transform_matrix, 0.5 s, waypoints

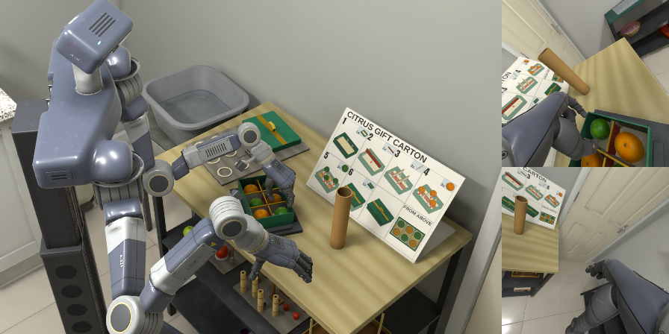R 422 -408 1241, 0 0 -100, 100 0 0, 96, tips 15 -12 123, 21 106 124, 4 106 125, -13 107 122, -28 104 102. L 529 80 992, 4 -3 -100, -78 62 -5, 29, tips 16 -17 125, 15 -77 126, 7 -44 64, -10 -42 56, -22 -41 51. Base. Camera 215 -1300 2335, 12 75 -65, 99 -15 0
right matrix: 0.000 1.000 -0.002 0.422 1.000 0.000 0.002 -0.408 0.002 -0.002 -1.000 1.241; gripper: 0.096; thumb: 0.015 -0.012 0.123; index: 0.021 0.106 0.124; middle: 0.004 0.106 0.125; ring: -0.013 0.107 0.122; little: -0.028 0.104 0.102
left matrix: -0.619 -0.784 0.039 0.529 -0.785 0.619 -0.026 0.080 -0.004 -0.047 -0.999 0.992; gripper: 0.029; thumb: 0.016 -0.017 0.125; index: 0.015 -0.077 0.126; middle: 0.007 -0.044 0.064; ring: -0.010 -0.042 0.056; little: -0.022 -0.041 0.051
base: 0.000 0.000 0.000

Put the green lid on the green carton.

right matrix: 0.000 1.000 -0.001 0.422 1.000 0.000 0.001 -0.408 0.001 -0.001 -1.000 1.241
left matrix: -0.482 -0.875 0.034 0.538 -0.876 0.482 -0.017 0.151 -0.001 -0.039 -0.999 1.019; gripper: 0.028; thumb: 0.015 -0.016 0.125; index: 0.015 -0.076 0.125; middle: 0.007 -0.044 0.074; ring: -0.010 -0.041 0.064; little: -0.022 -0.040 0.057
